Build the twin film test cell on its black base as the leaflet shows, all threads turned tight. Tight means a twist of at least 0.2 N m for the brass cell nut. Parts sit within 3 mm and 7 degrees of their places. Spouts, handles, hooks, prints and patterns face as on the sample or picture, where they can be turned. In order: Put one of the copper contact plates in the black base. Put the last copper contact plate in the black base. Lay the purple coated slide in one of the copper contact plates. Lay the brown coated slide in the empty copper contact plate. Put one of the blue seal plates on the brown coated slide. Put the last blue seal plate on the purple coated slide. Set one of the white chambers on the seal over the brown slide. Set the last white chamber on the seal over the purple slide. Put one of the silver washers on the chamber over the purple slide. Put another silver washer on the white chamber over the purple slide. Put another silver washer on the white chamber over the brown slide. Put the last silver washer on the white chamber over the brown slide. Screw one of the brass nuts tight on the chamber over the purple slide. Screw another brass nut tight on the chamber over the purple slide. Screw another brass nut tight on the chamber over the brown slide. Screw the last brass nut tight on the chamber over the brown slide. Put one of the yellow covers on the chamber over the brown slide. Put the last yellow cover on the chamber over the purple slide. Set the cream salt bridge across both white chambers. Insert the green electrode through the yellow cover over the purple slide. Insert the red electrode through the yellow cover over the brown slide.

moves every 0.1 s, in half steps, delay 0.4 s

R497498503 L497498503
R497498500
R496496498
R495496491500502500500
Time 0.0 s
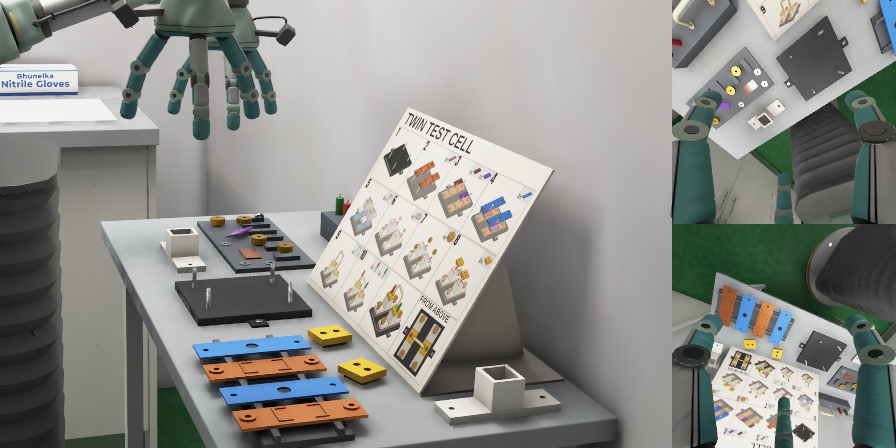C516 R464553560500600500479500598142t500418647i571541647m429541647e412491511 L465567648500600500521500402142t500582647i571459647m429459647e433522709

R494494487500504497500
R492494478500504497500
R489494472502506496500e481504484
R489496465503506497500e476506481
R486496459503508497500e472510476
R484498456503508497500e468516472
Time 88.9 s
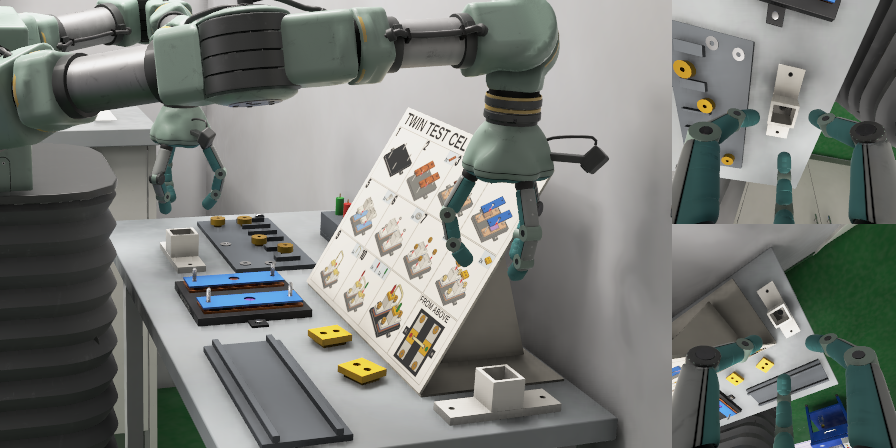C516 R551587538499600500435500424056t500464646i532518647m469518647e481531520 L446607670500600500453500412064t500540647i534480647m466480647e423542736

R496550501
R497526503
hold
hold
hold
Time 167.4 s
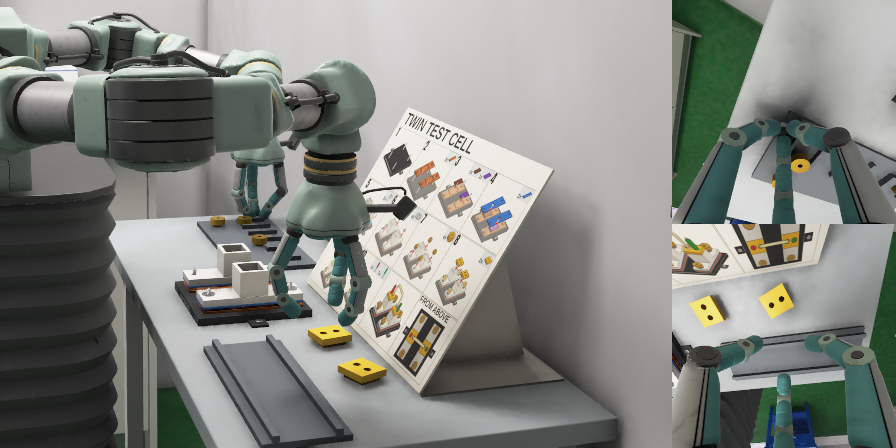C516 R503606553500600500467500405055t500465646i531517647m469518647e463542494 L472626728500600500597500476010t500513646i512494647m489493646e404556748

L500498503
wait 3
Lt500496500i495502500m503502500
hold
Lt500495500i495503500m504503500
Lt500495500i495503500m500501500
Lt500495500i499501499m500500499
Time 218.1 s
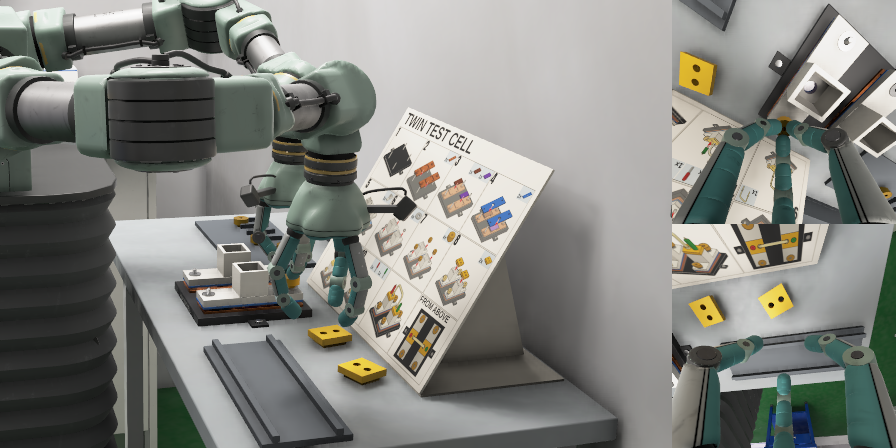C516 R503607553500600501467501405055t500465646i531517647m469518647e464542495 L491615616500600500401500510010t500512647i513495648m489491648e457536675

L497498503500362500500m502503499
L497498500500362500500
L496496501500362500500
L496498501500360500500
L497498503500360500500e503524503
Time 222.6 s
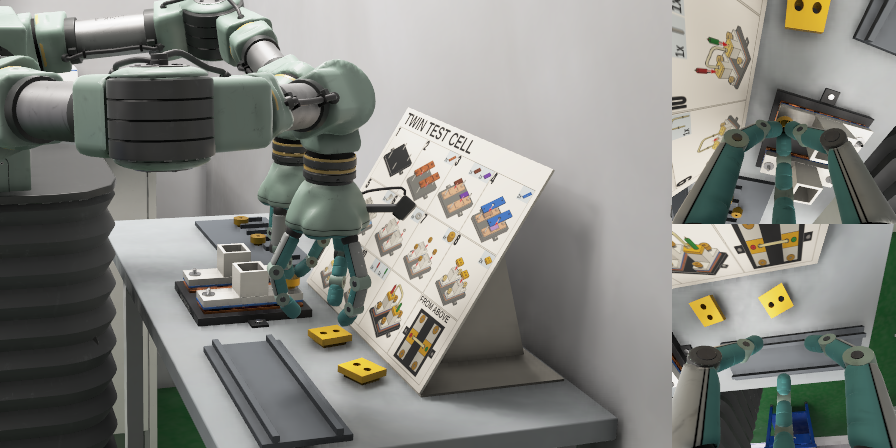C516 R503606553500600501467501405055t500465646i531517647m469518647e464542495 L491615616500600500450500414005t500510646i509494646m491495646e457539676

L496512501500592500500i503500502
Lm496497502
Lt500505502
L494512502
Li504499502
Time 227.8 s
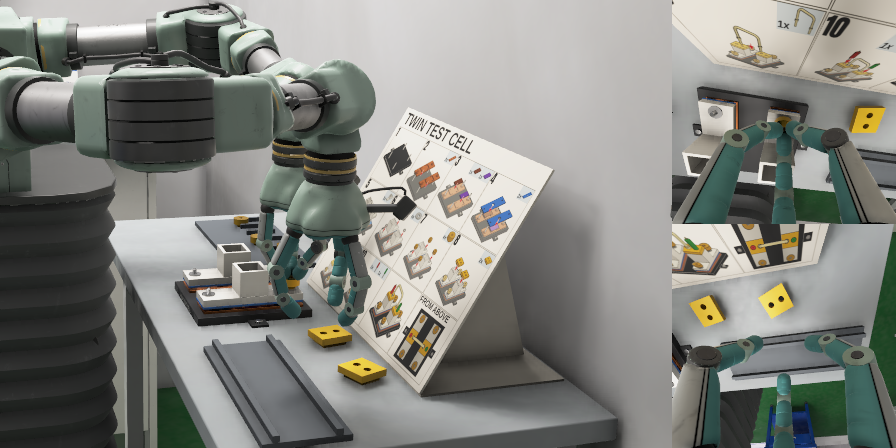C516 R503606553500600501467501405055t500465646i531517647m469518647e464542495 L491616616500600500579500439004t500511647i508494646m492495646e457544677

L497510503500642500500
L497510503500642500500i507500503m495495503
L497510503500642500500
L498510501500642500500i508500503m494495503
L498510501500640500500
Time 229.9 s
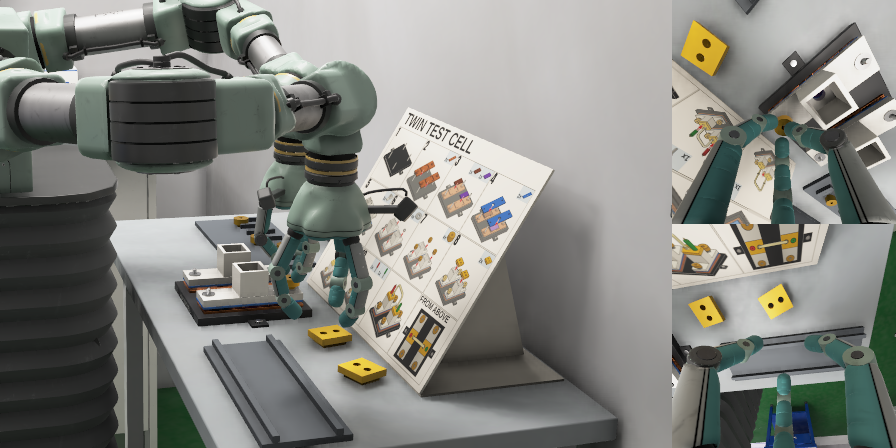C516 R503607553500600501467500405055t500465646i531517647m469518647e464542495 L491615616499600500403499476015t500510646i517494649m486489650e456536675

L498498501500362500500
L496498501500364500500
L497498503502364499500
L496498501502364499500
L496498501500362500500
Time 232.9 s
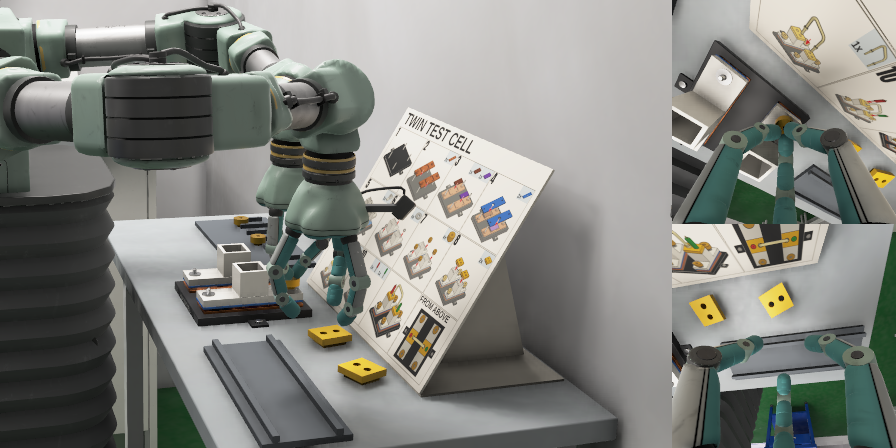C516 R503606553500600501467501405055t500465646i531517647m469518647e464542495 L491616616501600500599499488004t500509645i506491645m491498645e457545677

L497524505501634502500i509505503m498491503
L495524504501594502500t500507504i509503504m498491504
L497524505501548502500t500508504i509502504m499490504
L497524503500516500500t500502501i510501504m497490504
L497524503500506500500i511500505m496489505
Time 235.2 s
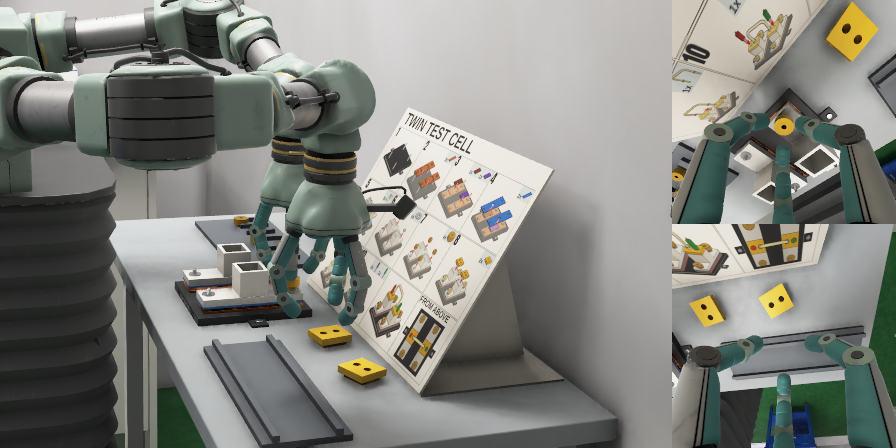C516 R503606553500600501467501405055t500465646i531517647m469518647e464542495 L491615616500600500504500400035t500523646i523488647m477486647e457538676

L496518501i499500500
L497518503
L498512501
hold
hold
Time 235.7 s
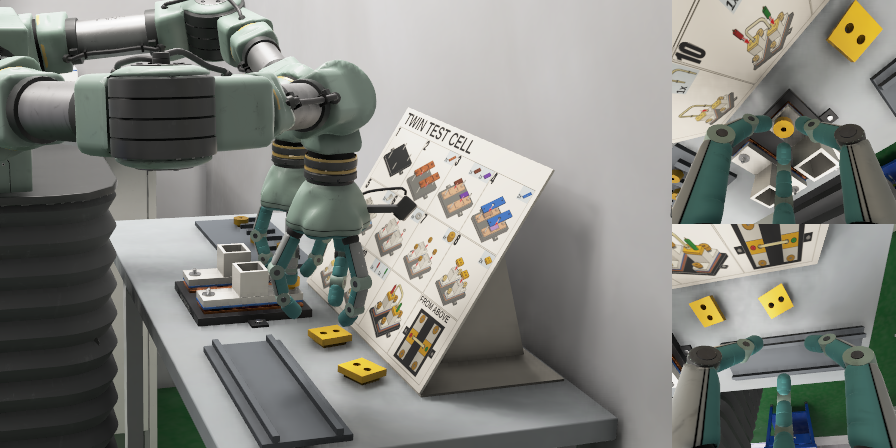C516 R503606553500600501467501405055t500465646i531517647m469518647e464542495 L491617616500600500505500400031t500523646i521488647m480488646e457539676

hold
Lt500496500i496503500m504502500
L497498503500502500500
Lt500495500i496503500m504503500
L497498503500502500500t500495500i496502500m504503500
L496498501500502500500t500501500i499500500m504503500
L496498501500504500500t500496498i494503497m505503497
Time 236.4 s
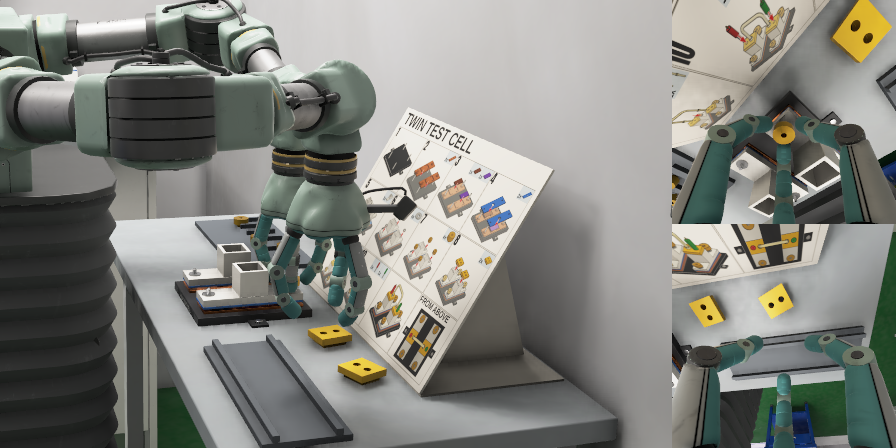C516 R503606553500600501467501405055t500465646i531517647m469518647e464542495 L491619616500600500505500400030t500523646i520488647m480488647e457541676

L496498501500510500500t500486493i482511489m517510490
L497498500500514500500t500480490i476514484m522513485
L497496500500518500500
L496496501499518498500i478513486m522512486
L496496501499520498500t500481490i477514485m524513484
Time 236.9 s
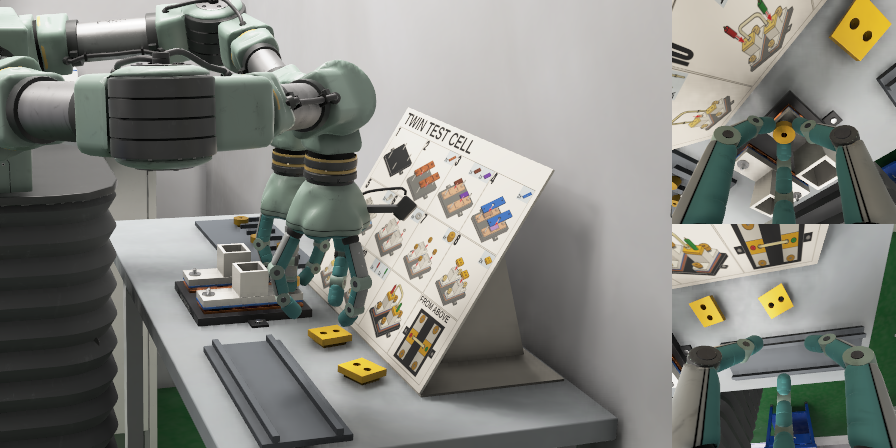C516 R503606553500600501467501405055t500465646i531517647m469518647e464542495 L491619616500600500503500400022t500520647i517490647m484491647e457541676

L496496501500518500500t500479488i474515482m527514481
L496496501500516500500t500477486i472517479m530515478
L496496501500512500500t500475486i471517479m531516477
L494496502500510500500t500476486i472518479m532515477
L494496502500510500500
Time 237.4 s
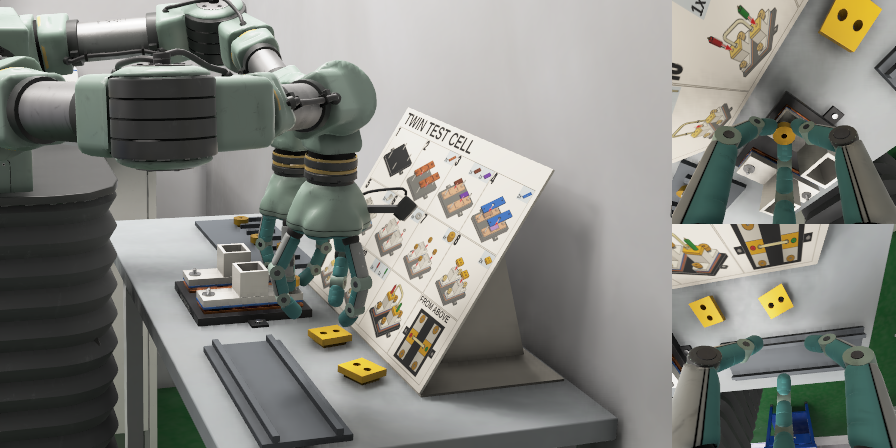C516 R503607553500600501467501405055t500465646i531517647m469518647e464542495 L491619616500600499488499401018t500517646i515492646m484492646e457541676

L494496502500510500500
L494496502500510500500
L494496502500510500500
L496496501500510500500
L494496502500510500500
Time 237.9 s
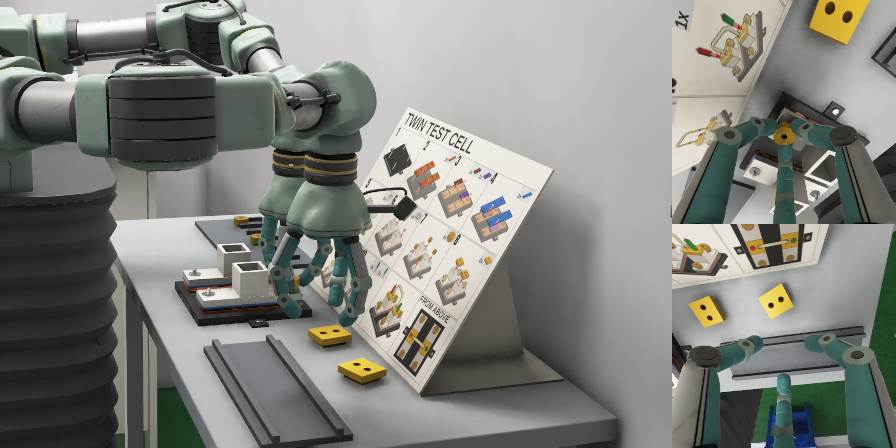C516 R503607553500600501467501405055t500465646i531517647m469518647e464542495 L491619616500600500480500402018t500517646i514492645m484493646e457540676

L494496502500510500500
L494496502500510500500
L494496502500510500500
L494496502500510500500
L494496502500512500500
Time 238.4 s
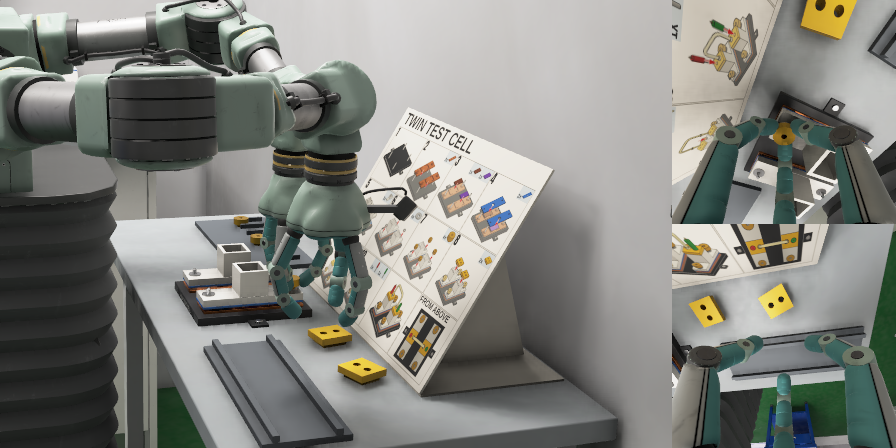C516 R503606553500600501467501405055t500465646i531517647m469518647e464542495 L491619616500600500473500404018t500517646i514493645m484492646e457540675

L494496502500512500500i471515479m533515476
L495496504500510500500
L495496504500508500500
hold
L495496504500504500500
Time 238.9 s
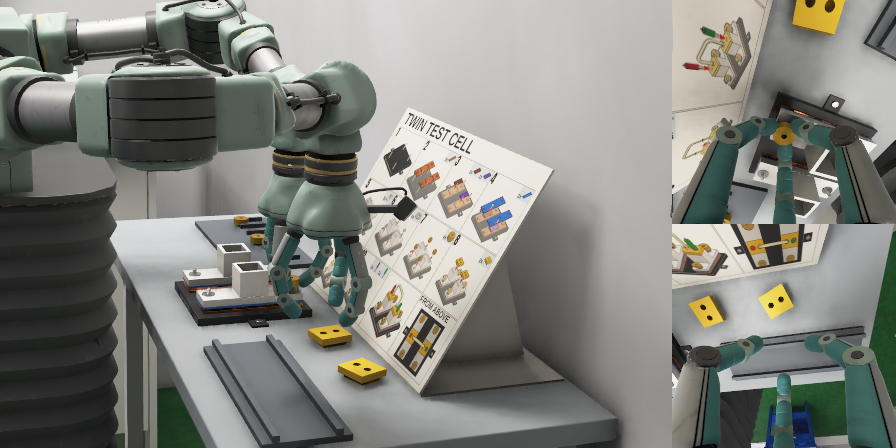C516 R503607553500600501467501405055t500465646i531517647m469518647e464542495 L491619616500600500465500406018t500517646i514493645m484492646e457540675

hold
L495496504500504500500
hold
hold
hold
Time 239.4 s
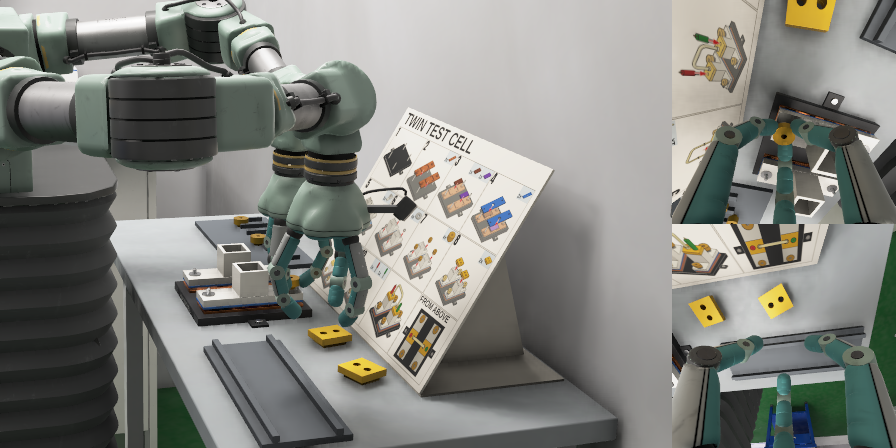C516 R503607553500600501467501405055t500465646i531517647m469518647e464542495 L491619616500600500460500408018t500517646i514492645m484492646e457540675

L496496501500500500500i472516480m533514476
hold
hold
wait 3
Lt499477486m534513475
hold
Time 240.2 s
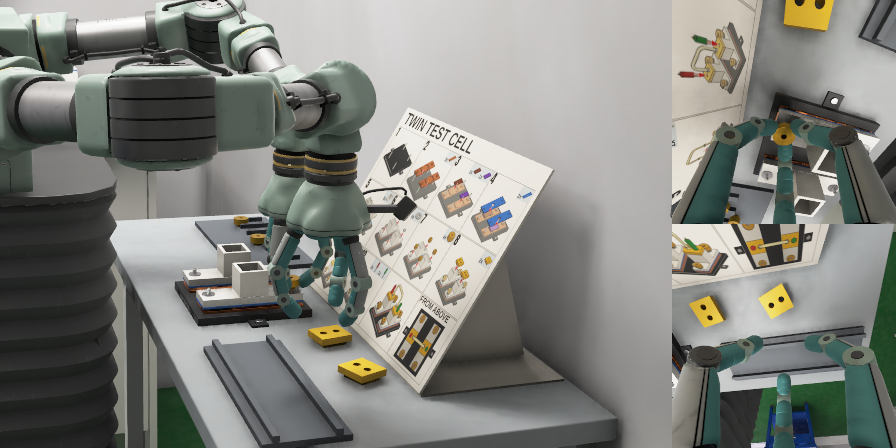C516 R503607553500600501467501405055t500465646i531517647m469518647e464542495 L491619616500600500460499409018t500517645i514492645m484492646e457540675

L497496503500500500500t499483491i480512487m525511484
L497496503500498500500t500495498i494504497m508504497
L495496504500496500500t500501500i501500500m499500500
L495496504500496500500t500502500i502499500m498499500
L495496504500494500500t500503500i502498500m497499500
L497498503499494498500t500503500i502498500m497499500
L497498503499488498500m498499500
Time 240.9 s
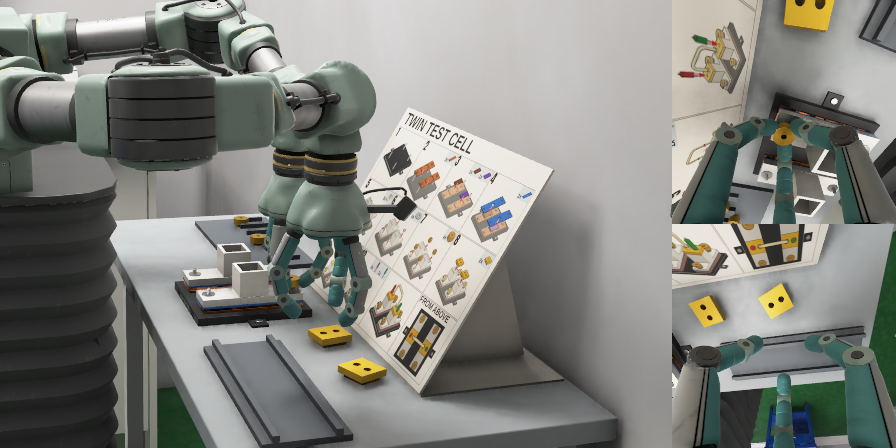C516 R503606553500600501467501405055t500465646i531517647m469518647e464542495 L491619616500600500460500408019t500517646i514492646m484492646e457540675

L498498501500470500500
L497496500500452500500i501499500m499499500
L497496500500440500500t500501500i502499500m499498500
L496498501500442500500t500496500i497502500m505501500
L497498503500462500500m505501500
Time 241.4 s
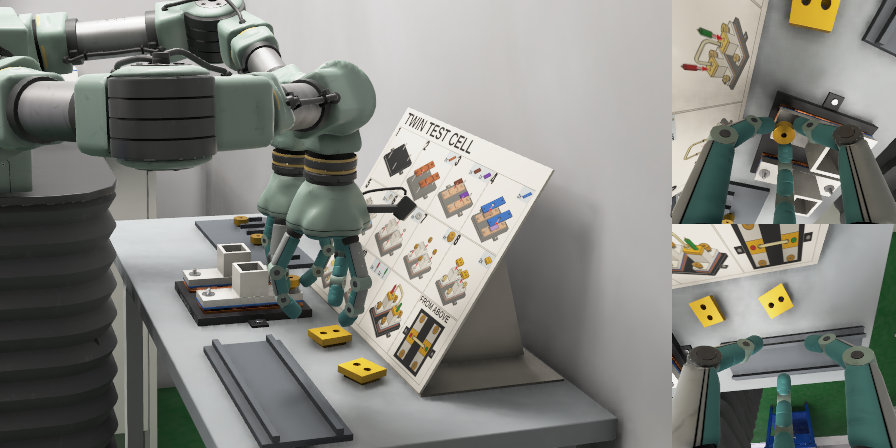C516 R503606553500600501467501405055t500465646i531517647m469518647e464542495 L491619616500600499465499406027t500521646i518489646m480490646e457540676

L497498503500486500500
Li497502500m504502500
Lt500495498i494503497m507504497
L496498501500504500500t500485493i482510490m519511489
Lt500477487i472516480m529517479
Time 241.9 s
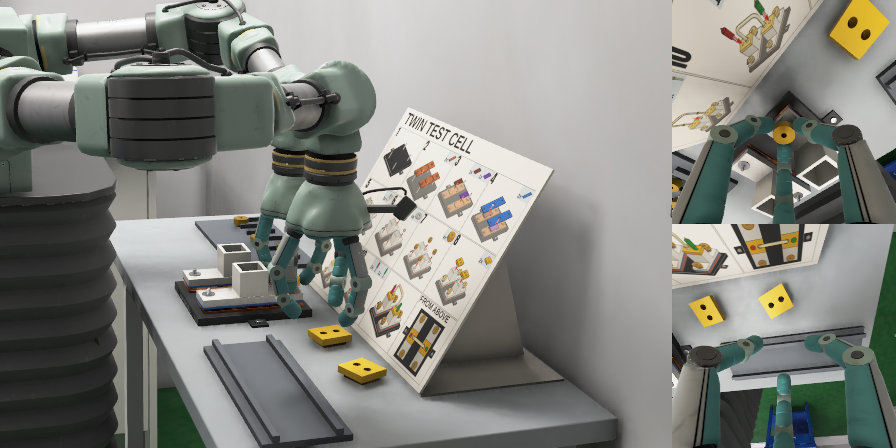C516 R503607553500600501467501405055t500465646i531517647m469518647e464542495 L491619616500600499504499400024t500520646i517490646m482490647e457541676

L497496500500510500500t500475485i470517477m530518476
L497496500500516500500i471517478m529517477
L497496500502518499500t500482491i478514486m522514485
L496496501500518497500t500484491i481513487m519514487
L496496501499520498500i482514487
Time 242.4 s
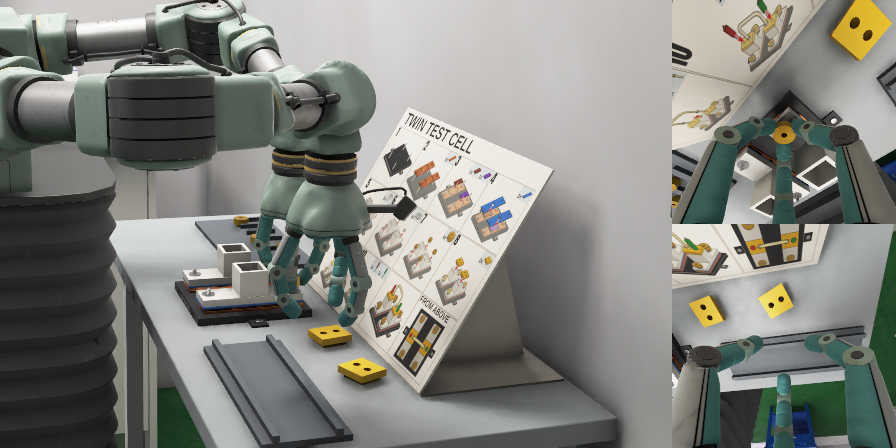C516 R503607553500600501467501405055t500465646i531517647m469518647e464542495 L491619616500600500503500400019t500518646i515491646m485491646e457541676

L496496501500518500500t500481490i479516485m522516485
L497496500500516500500t500478488i476518482m525516482
L497496500500512500500t500475486i474520479m528517479
L496496501500510500500
L496496501500510500500i476521480
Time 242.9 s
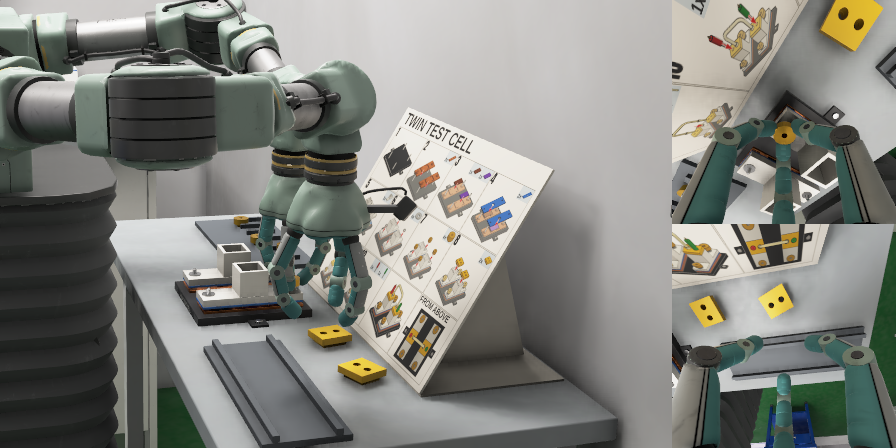C516 R503607553500600501467501405055t500465646i531517647m469518647e464542495 L491619617500600500488500401018t500518645i513490645m486491646e457540676

L496496501500510500500
L494496500500510500500
L494496500500510500500t500476486i477522480m529516479
L494496500500510500500
L496496501500510500500
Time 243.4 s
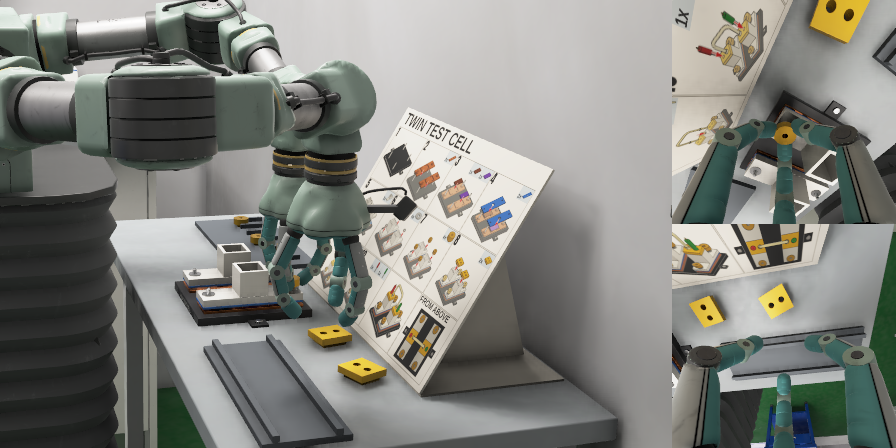C516 R503607553500600501467501405055t500465646i531517647m469518647e464542495 L491619617500600500480500402018t500518646i512490645m485492645e457540675

L496494501500512500500i478524480m530515479
L494494500499512498500
L494496500499510498500
L494496500500510500500i479525480m530514479
L494496500500510500500
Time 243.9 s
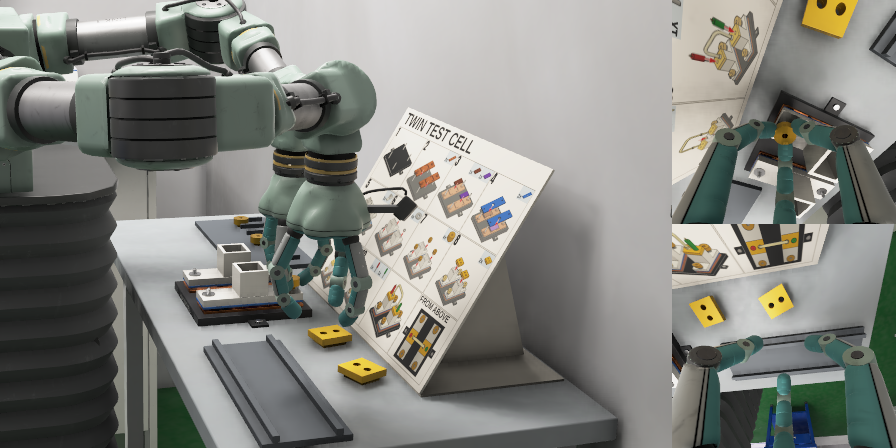C516 R503607553500600501467501405055t500465646i531517647m469518647e464542495 L491619617500600500472500404018t500518646i512489645m485493645e457540675

L494494500500512500500
L494494500500510500500i479526479m530514479
L494496500500508500500
L494496500500506500500
hold
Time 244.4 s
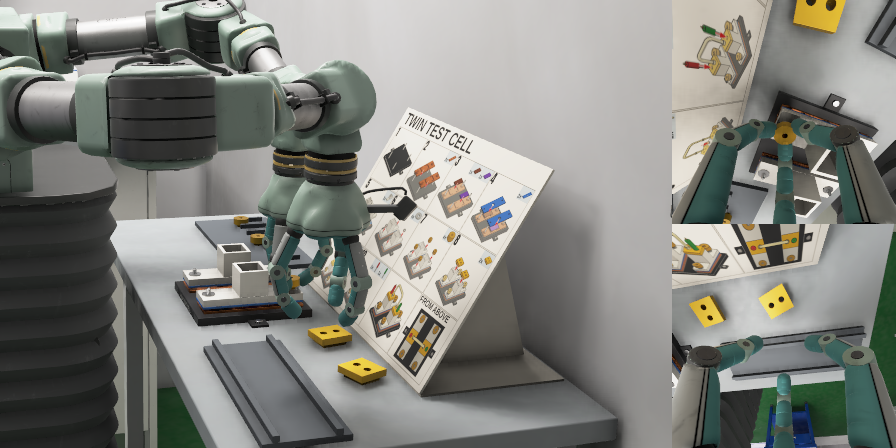C516 R503606553500600501467500405055t500465646i531517647m469518647e464542495 L491619616500600500466500406018t500518646i512489645m485493645e457540675

L494494500500504500500i480527479m530513479
L494496500500504500500
hold
L494496500500504500500
Lt499475485i480527479m529513480
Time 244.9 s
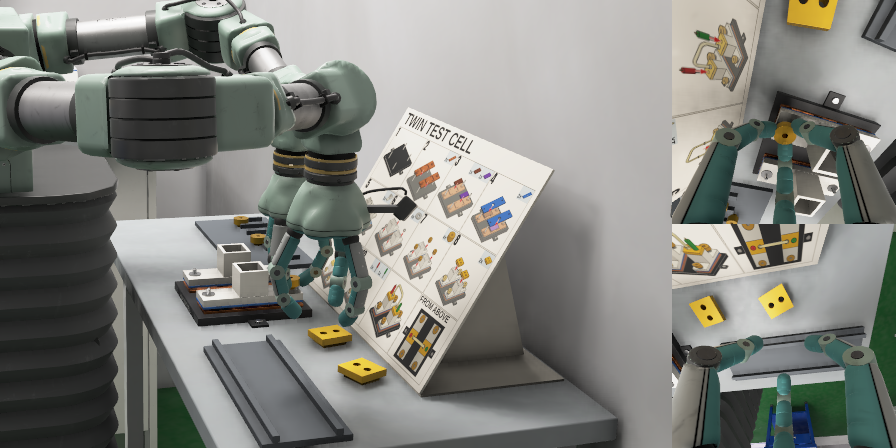C516 R503606553500600501467501405055t500465646i531517647m469518647e463542495 L491619617500600500461499408018t500518646i512490645m485493645e457540675

hold
hold
L494494500499498498500t499482491i481518486m521510488
L494494500499496498500t500495498i495506497m506503497
L494496500500494500500t500501500i501500500m499500500
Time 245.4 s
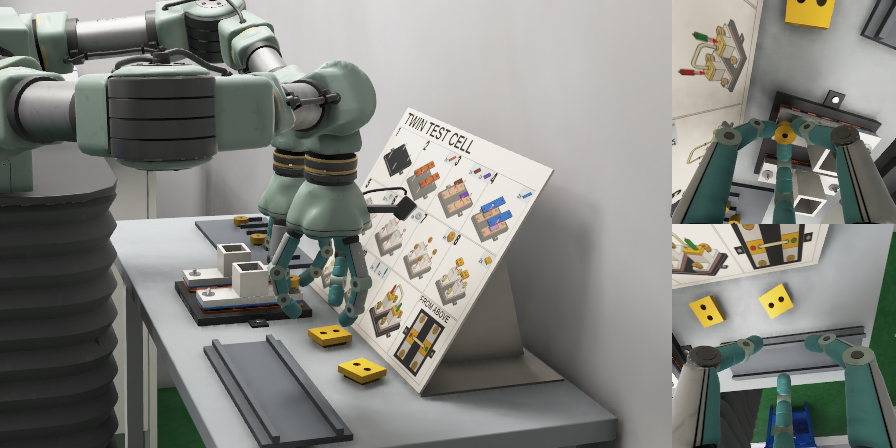C516 R503606553500600501467501405055t500465646i531517647m469518647e463542495 L491619617500600500459500409018t500518646i513490645m486492645e457540675

L496496501500494500500t500502500i502500500m498499500
L496496501500494500500t500503500i503499500m497499500
L497496500500490500500i502500499
L497498500500474500500
L498498501500454500500
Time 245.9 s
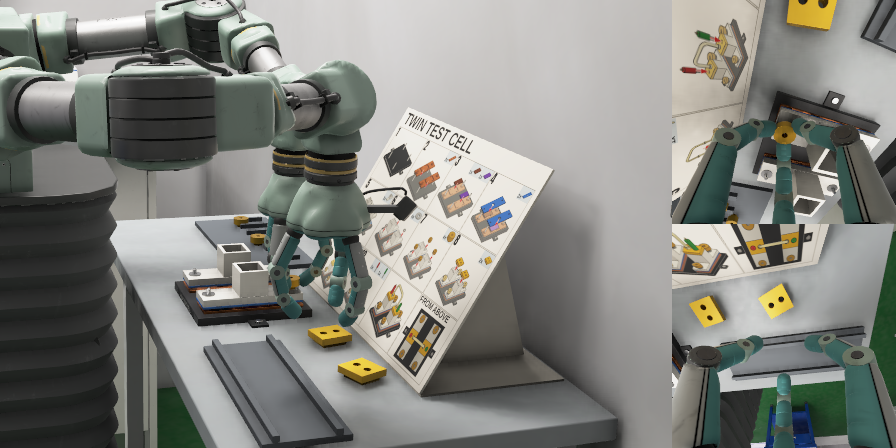C516 R503606553500600501467501405055t500465646i531517647m469518647e463542495 L491619616500600500462499407021t500519646i514488646m484491646e457539675

L497498503500440500500
L497498503502440499500t500497500i500503501m503501500
L497498503502460499500t500496501m503502501
Li499502502m503502501
L498496501500498500500t500501500i497502500m501501500
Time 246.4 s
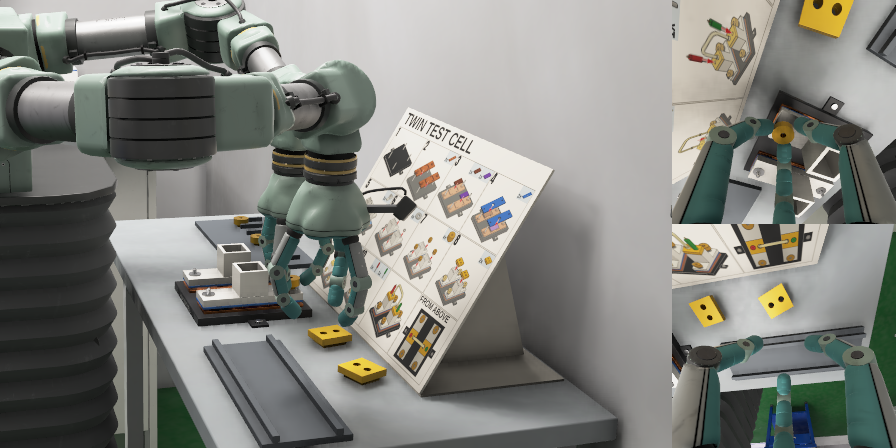C516 R503606553500600501467501405055t500465646i531517647m469518647e464542495 L491619616500600500477499403026t500522646i517488645m482490646e457540675

Li496502500m500499499
L497498503499504498500t500493497i494504497m508504496
L496498501499504498500t500483493i483510490m520511489
L496498501500508500500t500482492i481511488m522512488
L497496503500510500500t500481491i479512486m523512486
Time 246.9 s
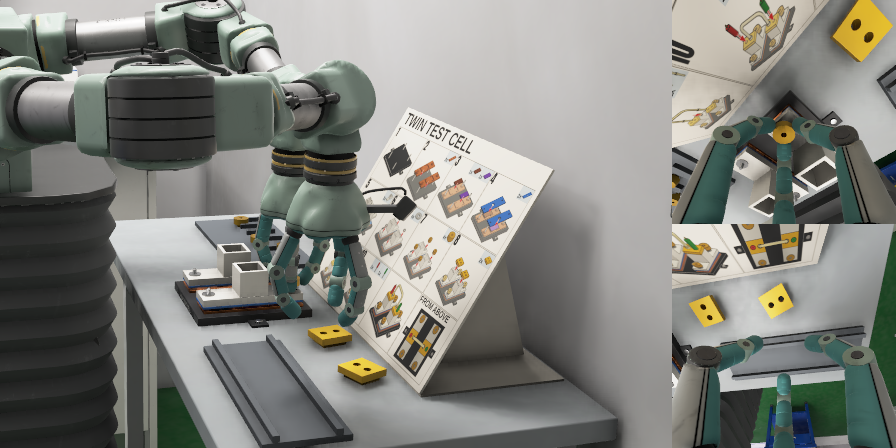C516 R503606553500600501467501405055t500465646i531517647m469518647e464542495 L491619616500600500505500400023t500520647i517490647m484491647e457540675

L498496501500514500500t500481491i477513485m523513486
L498496501500514500500
L497496503500514500500i478514485m524512485
L497496503500512500500m525511485
L497496503500510500500
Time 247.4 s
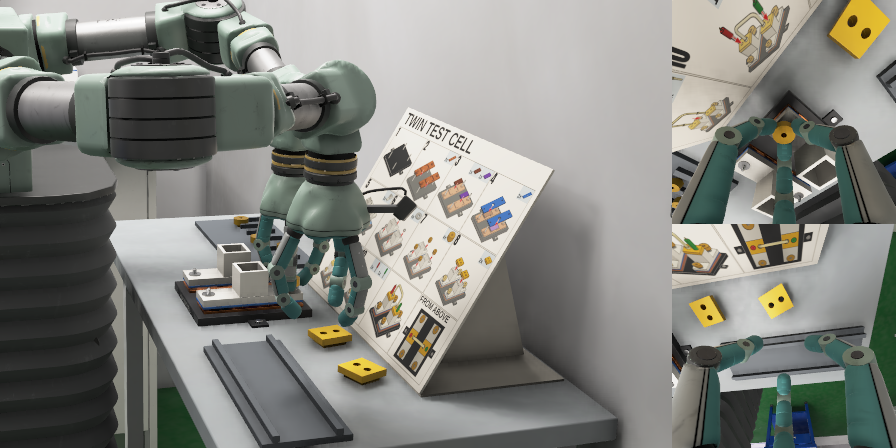C516 R503606553500600501467501405055t500465646i531517647m469518647e464542495 L491619616500600500500500400019t500518646i515491646m485492646e457540676

L498496501500508500500
L498496501500508500500t500479488i476517482m528511482
L498496501499506498500t500477487i474519479m531512479
L497496503499506498500t500475485i471521476m534513476
L497496503500506500500
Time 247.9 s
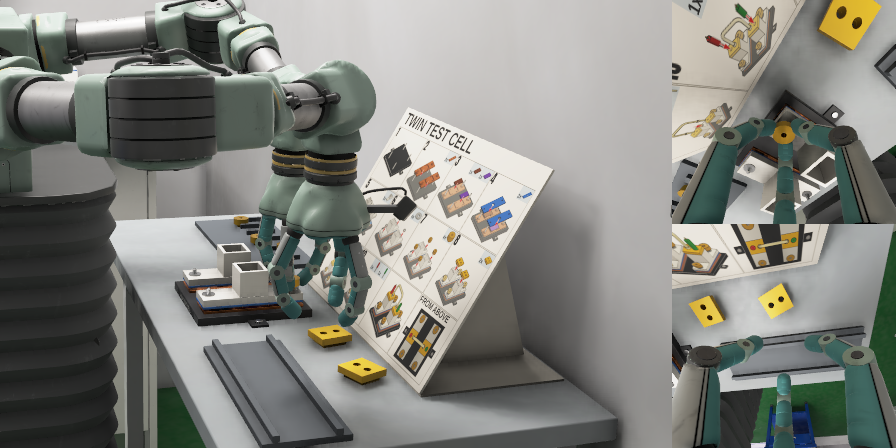C516 R503606553500600501467501405055t500465646i531517647m469518647e464542495 L491619616500600500490500400018t500517646i514490646m485493646e457540675

L498496501500508500500
L498496501i472521476m534512476
L498496501502506499500
L498496501502508499500i472522476m534511476
L498496501500508500500
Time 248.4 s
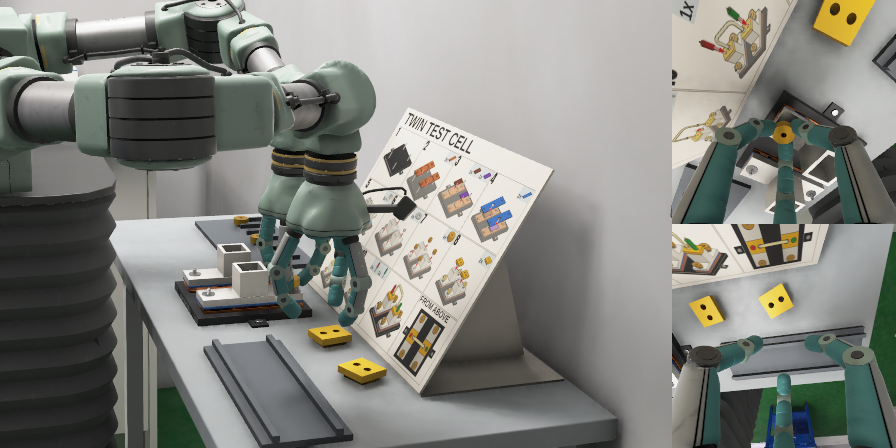C516 R503606553500600501467501405055t500465646i531517647m469518647e464542495 L491619616500600499485499401018t500517646i514490646m485494646e457540676

L498496501499508498500i473523477m535510477
L498496501499506498500
L498496501500506500500m535509476
L498496501500506500500
L498496501500508500500i474524477m536508476
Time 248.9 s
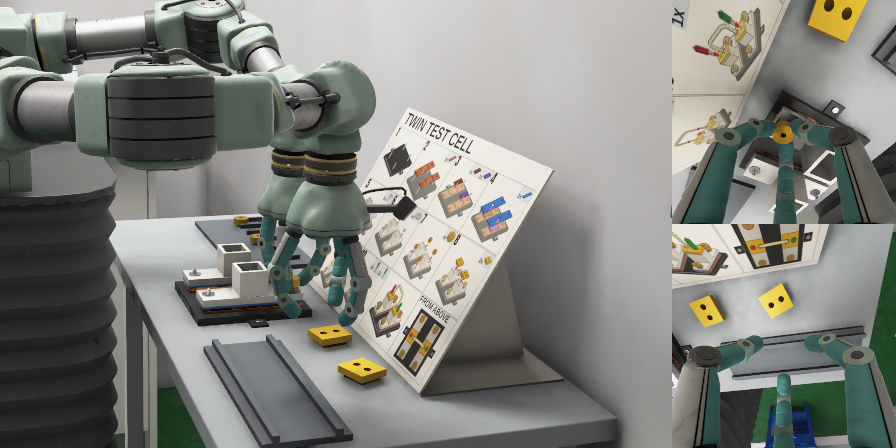C516 R503606553500600501467501405055t500465646i531517647m469518647e464542495 L491619616500600500480500402018t500516646i514489646m485494646e457540675

L498496501499508498500
L498496501499508498500
L498496501500508500500
L498496501500508500500i475525477m536506476
L498496501500508500500
